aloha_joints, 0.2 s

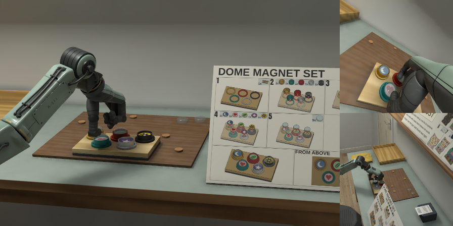R joints 29 -3 126 11 -88 -15, 484 -162 64, 0 0 -100, 98 -19 0, 26, tips 22 25 129, 22 87 131, 8 52 88, -13 49 78. Torso joints 632. Base. Camera -882 -771 622, 90 28 -32, 28 -96 -3
[0.514, -0.054, 2.207, 0.195, -1.536, -0.265, 0.22, 0.022, 0.025, 0.129, 0.022, 0.087, 0.131, 0.008, 0.052, 0.088, -0.013, 0.049, 0.078, 0.632, 0.000, 0.000, 0.000]

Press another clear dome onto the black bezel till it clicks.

[0.505, 0.054, 2.126, 0.176, -1.557, -0.235, 0.23, 0.022, 0.025, 0.128, 0.022, 0.087, 0.131, 0.008, 0.052, 0.089, -0.013, 0.049, 0.079, 0.632, 0.000, 0.000, 0.000]
